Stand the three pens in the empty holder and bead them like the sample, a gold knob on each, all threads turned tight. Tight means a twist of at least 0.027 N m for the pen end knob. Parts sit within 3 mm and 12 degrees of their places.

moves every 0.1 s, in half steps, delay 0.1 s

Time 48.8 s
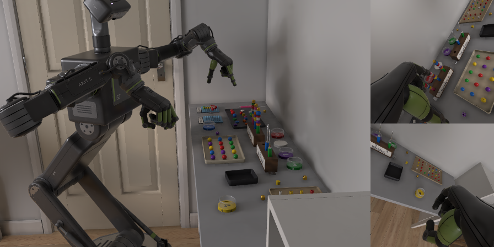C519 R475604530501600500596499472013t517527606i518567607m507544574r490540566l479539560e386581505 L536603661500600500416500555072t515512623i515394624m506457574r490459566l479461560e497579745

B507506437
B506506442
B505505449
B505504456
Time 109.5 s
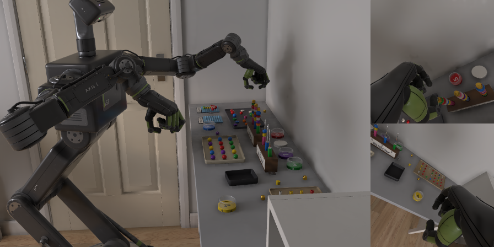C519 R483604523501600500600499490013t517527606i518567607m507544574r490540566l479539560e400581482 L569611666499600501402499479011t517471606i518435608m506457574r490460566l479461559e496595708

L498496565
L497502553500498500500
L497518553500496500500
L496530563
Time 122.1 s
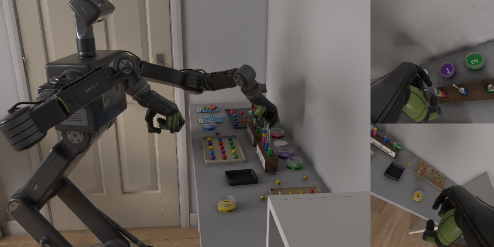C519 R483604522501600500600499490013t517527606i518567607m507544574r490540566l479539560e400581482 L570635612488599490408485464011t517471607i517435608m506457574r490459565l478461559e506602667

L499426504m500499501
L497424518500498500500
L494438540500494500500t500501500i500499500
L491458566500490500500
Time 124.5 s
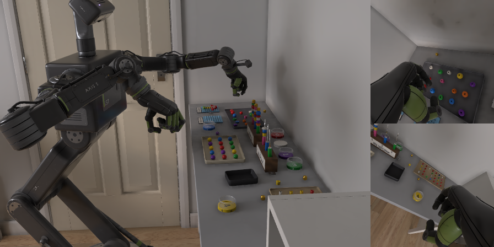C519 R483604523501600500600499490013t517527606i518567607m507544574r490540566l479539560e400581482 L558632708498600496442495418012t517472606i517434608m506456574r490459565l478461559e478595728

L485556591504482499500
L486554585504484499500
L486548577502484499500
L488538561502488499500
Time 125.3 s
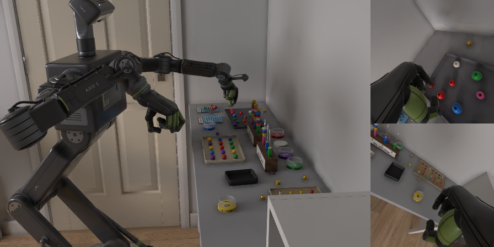C519 R483604523501600500600499490013t517527606i518567607m507544574r490540566l479539560e400581482 L554652738500600499460499408012t517472606i517434608m506456574r490459565l478461559e469596734

hold
hold
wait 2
L497496495
hold
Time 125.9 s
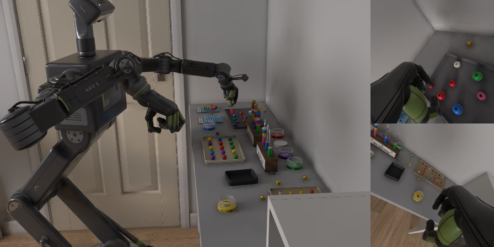C519 R483604523501600500600499490013t517527606i518567607m507544574r490540566l479539560e400581482 L554652738500600500460500409012t517472606i517434608m506456574r490459565l478461559e469596734

L499498498
hold
hold
L498512501
L497528503
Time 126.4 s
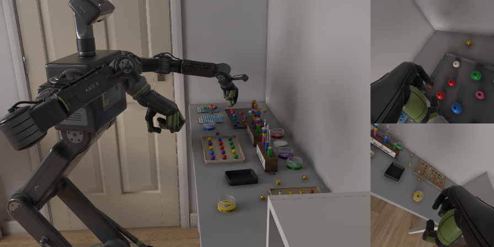C519 R483604523501600500600499490013t517527606i518567607m507544574r490540566l479539560e400581482 L554652738500600500460500409012t517472606i517434608m506456574r490459565l478461559e469596734

L499538504
L500540502
L498532500
L498518500
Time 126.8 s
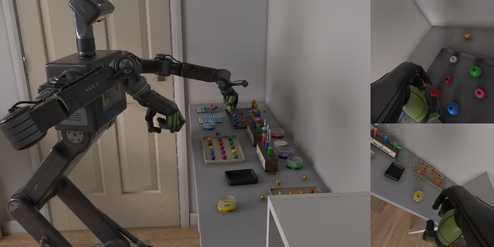C519 R483604523501600500600499490013t517527606i518567607m507544574r490540566l479539560e400581482 L554660738500600500460499409012t517472606i517434608m506456574r490459565l478461559e470599733

L498508500
hold
hold
Lt500495500i500505500
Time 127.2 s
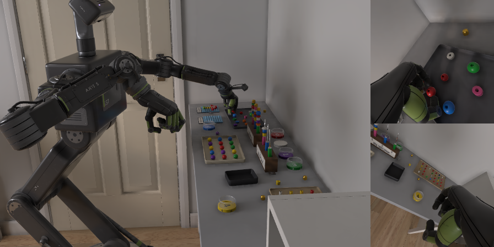C519 R483604523501600500600499490013t517527606i518567607m507544574r490540566l479539560e400581482 L554664738500600500460500409012t517472606i517434608m506456574r490459565l478461559e470600733

hold
Li501505500
Lt500502500i500501500
Lt500501499i500501499m500500498r500500499l501500499
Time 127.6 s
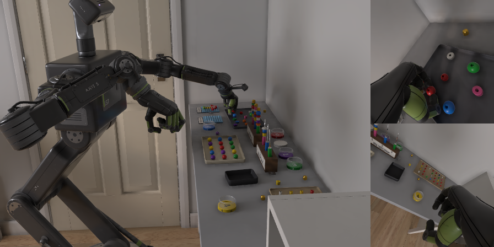C519 R483604523501600500600499490013t517527606i518567607m507544574r490540566l479539560e400581482 L554663738500600500460500409007t517468607i518437608m506456574r490459565l478461559e470600733

Lt500500499i500502499m500500497r500500498l501500498
hold
Lm500500498r500500498
Lt500498500l500500499
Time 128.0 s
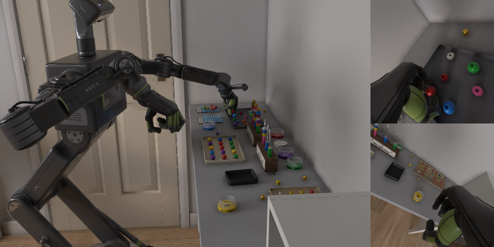C519 R483604523501600500600499490013t517527606i518567607m507544574r490540566l479539560e400581482 L554663738500600500460500409008t517469606i518438608m506456572r490459564l479461558e470600733

L498496500
L498486500m500500499
L498472500i500502499
L500456500
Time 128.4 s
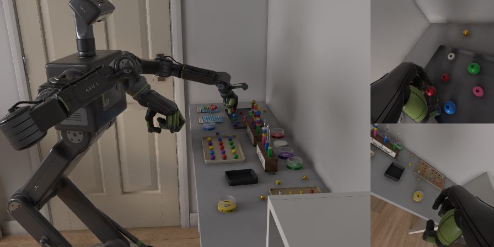C519 R483604523501600500600499490013t517527606i518567607m507544574r490540566l479539560e400581482 L554662738500600500460500409008t517469607i518438608m506456570r490459563l479461557e470599733

L499442496
L502430478500502500500
L505424458500506500500
L509430434500510500500
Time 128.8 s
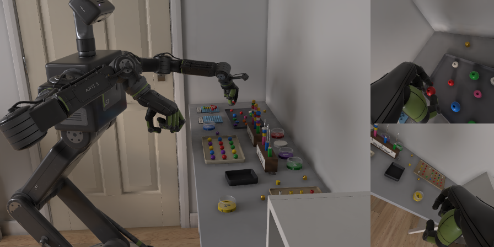C519 R483604523501600500600499490013t517527606i518567607m507544574r490540566l479539560e400581482 L555649735500600500459500409008t517469607i518438608m506456570r490459563l479461557e469596734

L509438416500512500500
L511444408502514500500
L511444408502514500500e538496475
L511444410500512502500
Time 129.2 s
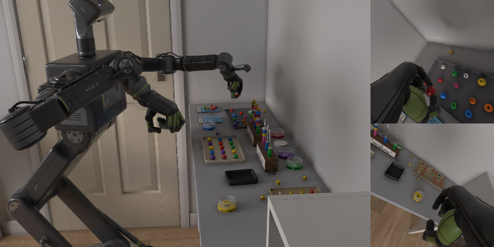C519 R483604523501600500600499490013t517527606i518567607m507544574r490540566l479539560e400581482 L557635717500600501450501413008t517469607i518438608m506456570r490459563l479461557e474596731

L511444410498514501500
L511446410500514500500
L511446410500514500500
L512448406500514500500
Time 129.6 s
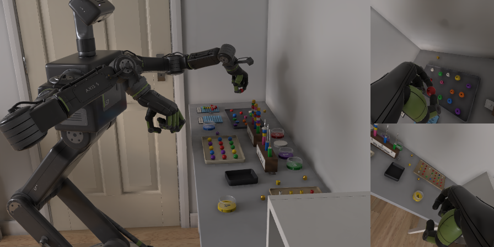C519 R483604523501600500600499490013t517527606i518567607m507544574r490540566l479539560e400581482 L559623697500600501441501419008t517469607i518438608m506456570r490459563l479461557e484595723

L512454404500514500500
L513464400500514500500
L512474398500514500500e542486441
L512486398500514500500e537476444
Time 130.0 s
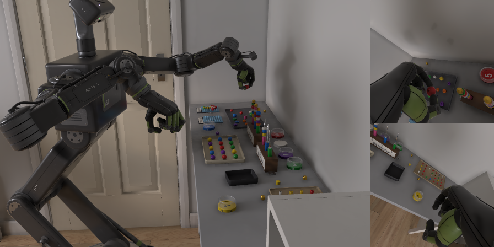C519 R483604523501600500600500490013t517527606i518567607m507544574r490540566l479539560e400581482 L562614675500600501433501426008t517469607i518438608m506456570r490459563l479461557e494594710

L512494398500512500500e536466441
L512500396498512500500e533474436
L512502396498514500500e528492431
L512508396500514500500e526496424
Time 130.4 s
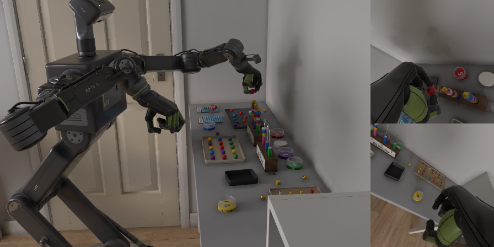C519 R483604522501600500600499490013t517527606i518567607m507544574r490540566l479539560e400581482 L565614652500600501426500433008t517469607i518438608m506456570r490459563l479461557e502588697

L513512400500514498500
L511516400500514498500
L511520402500514500500
L511520410500512500500
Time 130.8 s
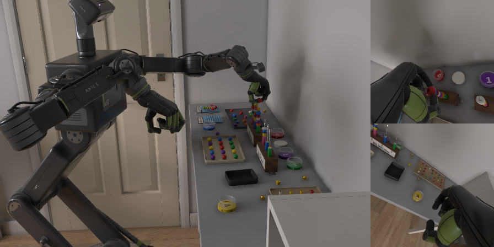C519 R483604522501600500600500490013t517527606i518567607m507544574r490540566l479539560e400581482 L568617629500600502419501441008t517469607i518438608m506456570r490459563l479461557e507588679

L510516422498510500500
L506510444499508498500
L503506466499506498500
L500504484
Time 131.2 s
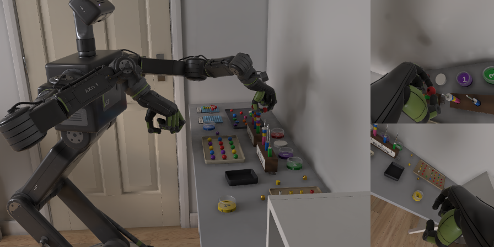C519 R483604522501600500600499490013t517527606i518567607m507544574r490540566l479539560e400581482 L570620613500600502415501447008t517469607i518438608m506456570r490459563l479461557e508588664

hold
hold
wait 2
L499498504
L499498506
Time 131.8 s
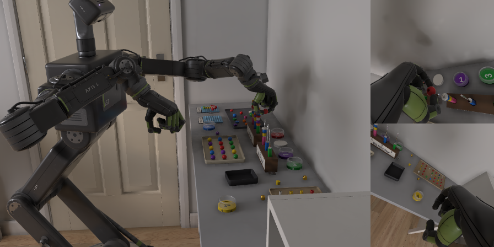C519 R483604522501600500600499490013t517527606i518567607m507544574r490540566l479539560e400581482 L570621611501600501415501448008t517469607i518438608m506456570r490459563l479461557e508589662

L499498506
hold
hold
L498506501
L496514499
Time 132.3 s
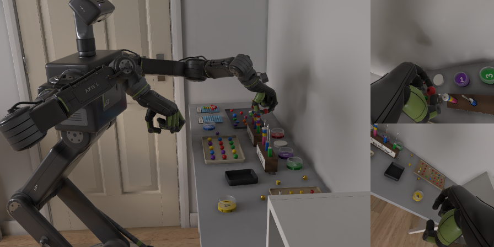C519 R483604522501600500600499490013t517527606i518567607m507544574r490540566l479539560e400581482 L570621612501600501415501448008t517469607i518438608m506456570r490459563l479461557e508589663

L496516499
L498512500
L500510502
L499508506
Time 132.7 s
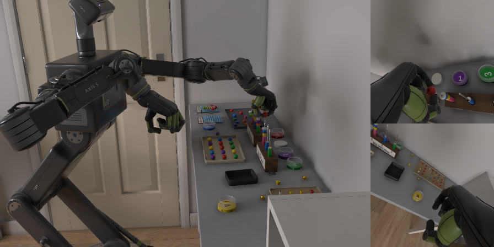C519 R483604522501600500600499490013t517527606i518567607m507544574r490540566l479539560e400581482 L570624611501600501415501448008t517469607i518438608m506456570r490459563l479461557e508591663

L498506508
L498506508
L499506506
L499506504
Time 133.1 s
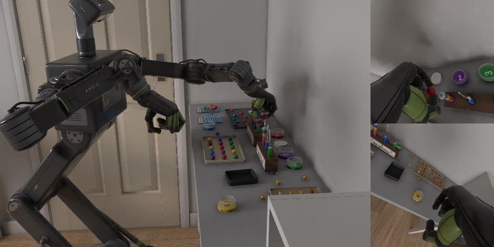C519 R483604522501600500600499490013t517527606i518567607m507544574r490540566l479539560e400581482 L570626612501600501415501448008t517469607i518438608m506456570r490459563l479461557e508592664

L500514502e500502498
L498524501e500506498
L498526501500500500500
L498524501
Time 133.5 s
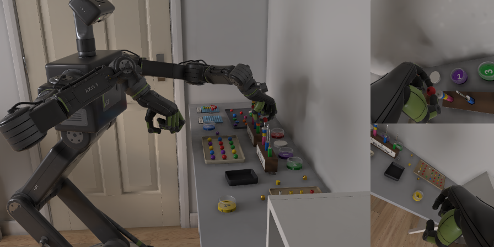C519 R483604522501600500600499490013t517527606i518567607m507544574r490540566l479539560e400581482 L570630612501600501415501448008t517469607i518438608m506456570r490459563l479461557e507593664

L498514501
hold
hold
hold
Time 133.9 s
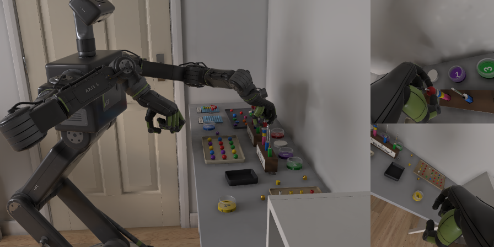C519 R483604522501600500600499490013t517527606i518567607m507544574r490540566l479539560e400581482 L570634612500600502415501448008t517469607i518438608m506456570r490459563l479461557e507595664

Lt500499499i500501500
Lt500499500i500501500
Lt500502500i500498500
Lt500504501i500497499
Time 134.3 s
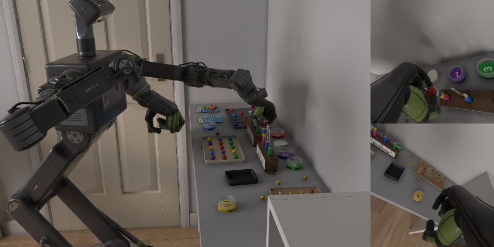C519 R483604522501600500600499490013t517527606i518567607m507544574r490540566l479539560e400581482 L570634612500600502415501448008t517469607i518438608m506456570r490459563l479461557e507595664

hold
Lt500501500m500500501r500500501l500500501
L500490502m500500503r500500502l500500502
L500474502
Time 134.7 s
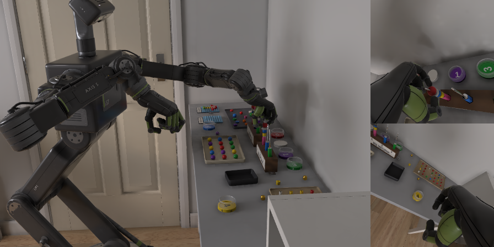C519 R483604522501600500600499490013t517527606i518567607m507544574r490540566l479539560e400581482 L570634612500600502415501448013t517473607i518435607m506456571r490459563l478461557e507595664

L499452504m500500503r500500502
L498434508l501500501
L498434522i500499501
L497450543
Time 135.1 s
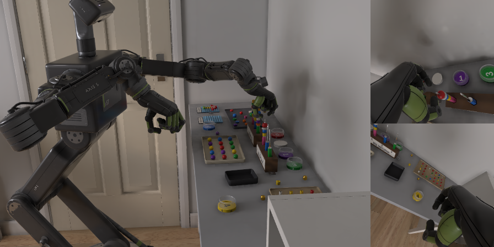C519 R483604522501600500600499490013t517527606i518567607m507544574r490540566l479539560e400581482 L570623613501600501415501448012t517472607i518435607m506456574r490460566l479461559e508591664

L495470567500502500500t500499499i500501500
L494488587e494498581
L492498603500502502500t500499500e486502595
L491498607498502501500
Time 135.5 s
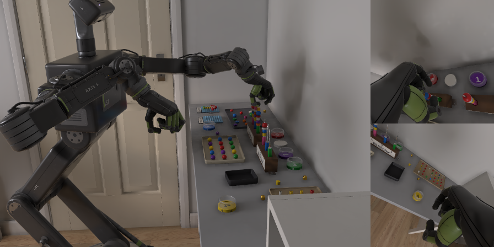C519 R483604522501600500600499490013t517527606i518567607m507544574r490540566l479539560e400581482 L569617628501600502414501449011t517472606i518435608m506456574r490459566l479461559e508588676

L491498607498502500500
L491498607500504500500
L493500608
L493502608500502500500e458498582
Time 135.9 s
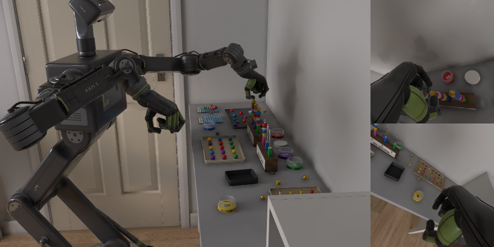C519 R483604522501600500600499490013t517527606i518567607m507544574r490540566l479539560e400581482 L568618652501600501413501451011t517471607i518435608m506456574r490459566l479461559e502590697

L492512603500502500500
L493526601500502500500
L493546593
L493562585500502500500
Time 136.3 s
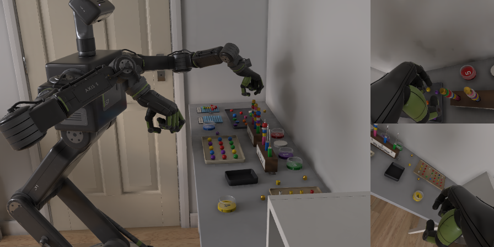C519 R483604523501600500600499490013t517527606i518567607m507544574r490540566l479539560e400581482 L567622675500600501412501452011t517471607i518435608m506456574r490459566l479461559e492591714

L494572573500504500500
L494580563
L494580556498502500500
L494574548498502500500
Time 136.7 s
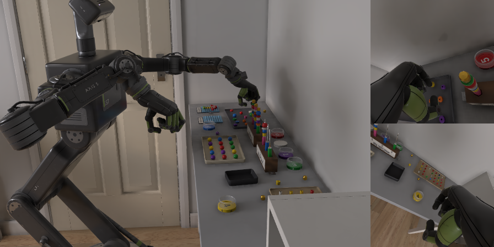C519 R483604523501600500600499490013t517527606i518567607m507544574r490540566l479539560e400581482 L566640690500600500411500454011t517471607i518435608m506456574r490459566l479461559e483595724

L494558538500502500500
L495540526e489498510
L498522516e495498505
L498506508
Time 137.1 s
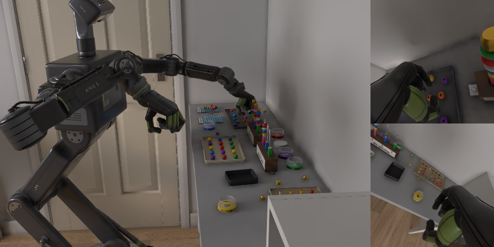C519 R483604523500600500600500490013t517527606i518567607m507544574r490540566l479539560e400581482 L566652698500600500411500455011t517471607i518435608m506456574r490459566l479461559e478597728

hold
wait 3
L499496498
L499496496
hold
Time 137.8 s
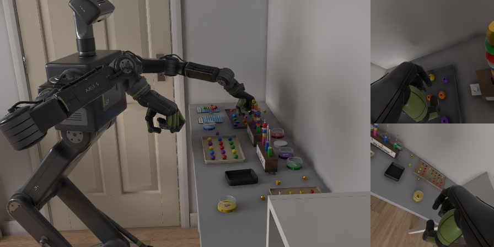C519 R483604523501600500600499490013t517527606i518567607m507544574r490540566l479539560e400581482 L566652698500600500411500455011t517471607i518435608m506456574r490459566l479461559e478597728

hold
hold
L498512501
L499530504
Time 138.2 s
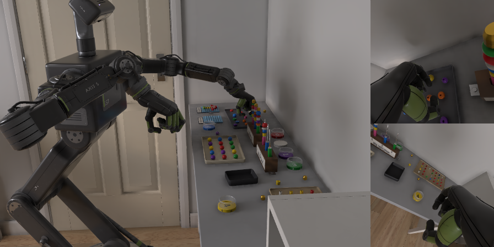C519 R483604523501600500600499490013t517527606i518567607m507544574r490540566l479539560e400581482 L566652698500600500411500455011t517471607i518435608m506456574r490459566l479461559e478597728

L499540504
L499542504
L500532502
L498520500
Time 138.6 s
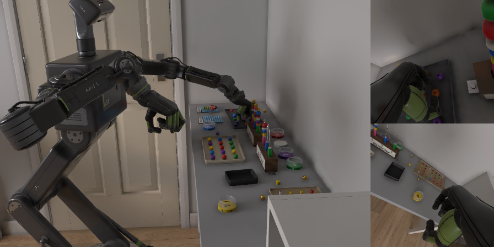C519 R483604523501600500600499490013t517527606i518567607m507544574r490540566l479539560e400581482 L566661698500600500411500455011t517471607i518435608m506456574r490459566l479461559e478600727

L498508500
hold
hold
Lt500496500i500505501
hold
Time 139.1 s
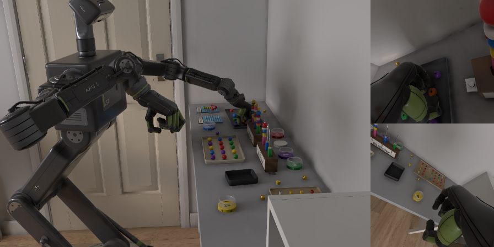C519 R483604523501600500600499490013t517527606i518567607m507544574r490540566l479539560e400581482 L566663698500600500411500455011t517471607i518435608m506456574r490459566l479461559e478601726

Li500505500
Lt500501499i500501499
Li500501499m500500499r500500499l500500499
Lt500500499i500502499m500500498
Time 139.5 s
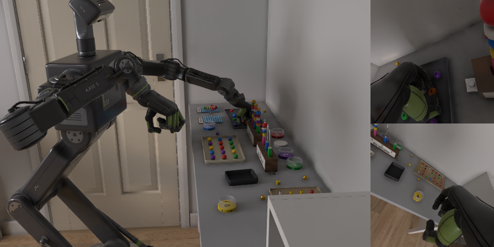C519 R483604523501600500600499490013t517527606i518567607m507544574r490540566l479539560e400581482 L566663698500600500411500455007t517469607i518439608m506456574r490459566l479461559e478601726

Lr500500498
Ll500500499
Lm500500499
L498496500
L498486500
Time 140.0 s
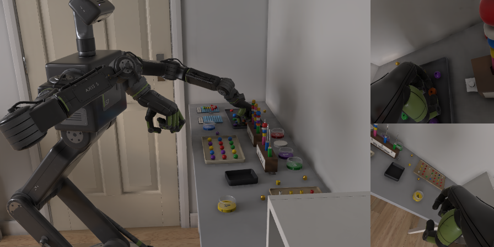C519 R483604523501600500600499490013t517527606i518567607m507544574r490540566l479539560e400581482 L566663698500600500411500455007t517469606i518440608m506456572r490460564l479461558e478601726

L498474500
L498458500t500499500
L499442498
L501422488500504500500i500501500
